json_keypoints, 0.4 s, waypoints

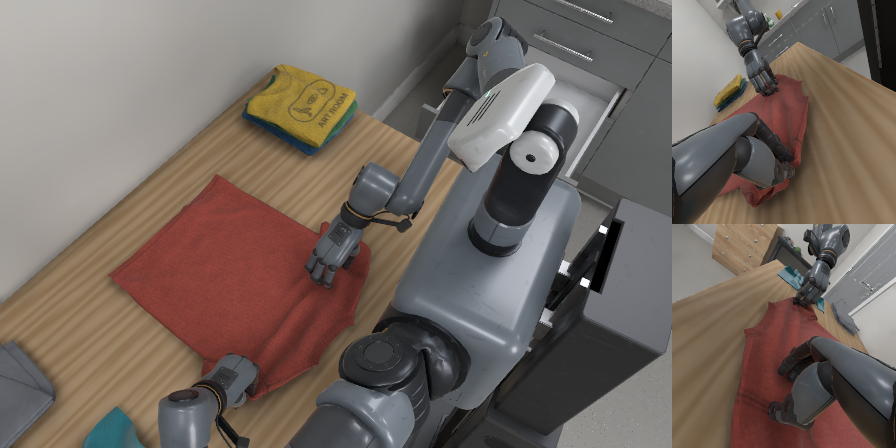R 298 -80 797, 1 0 -100, 27 96 0, 39, tips 17 19 123, 26 75 125, 6 75 124, -15 75 121. L 322 226 808, 0 -6 -100, -8 100 -6, 0, tips 16 -38 124, 24 -52 125, 6 -49 124, -13 -47 121. Base. Camera 61 453 1864, 23 -50 -83, -88 -48 4
{"right": {"points": [297.0, -80.0, 916.9, 289.8, -108.2, 796.8, 305.7, -51.1, 797.0], "thumb": [17.1, 19.4, 122.9], "index": [26.1, 75.0, 124.8], "middle": [5.6, 75.2, 124.3], "ring": [-15.1, 74.8, 121.2]}, "left": {"points": [321.7, 232.5, 927.4, 320.9, 235.8, 807.0, 322.6, 215.9, 808.1], "thumb": [16.3, -37.8, 123.8], "index": [23.9, -51.9, 125.4], "middle": [5.6, -49.0, 124.3], "ring": [-12.6, -47.3, 121.2]}, "base": [0.0, 0.0, 0.000]}

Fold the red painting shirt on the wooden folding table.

{"right": {"points": [294.4, -86.5, 911.9, 287.0, -114.9, 791.9, 303.5, -58.7, 791.9], "thumb": [17.1, 20.0, 123.2], "index": [26.2, 73.8, 124.4], "middle": [5.6, 76.3, 125.2], "ring": [-15.5, 74.8, 121.2]}, "left": {"points": [323.7, 228.2, 927.3, 323.1, 231.4, 806.9, 324.5, 211.5, 808.0], "thumb": [23.3, -79.4, 99.3], "index": [21.9, -25.2, 111.3], "middle": [5.6, -36.6, 117.0], "ring": [-13.1, -47.9, 121.2]}, "base": [0.9, 0.0, 0.001]}
